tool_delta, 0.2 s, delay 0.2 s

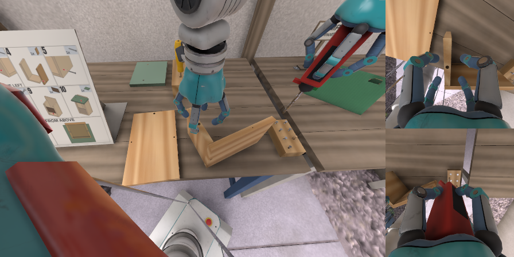R 272 148 259, 0 100 2, 75 2 -66, 34, tips 0 -24 122, 22 0 122, 0 23 122, -26 0 122. L 18 233 196, 0 100 0, 31 0 95, 56, tips 0 35 123, 35 0 123, 0 -35 123, -35 0 123. Base. Head 35 55. Camera 1224, 0 82 57, 100 0 0

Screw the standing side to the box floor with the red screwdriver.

R505504524501499500485t499539470i454500449m498453448r551500449 L500500500500500500500t500500500i500500500m500500500r500500500 B500500500
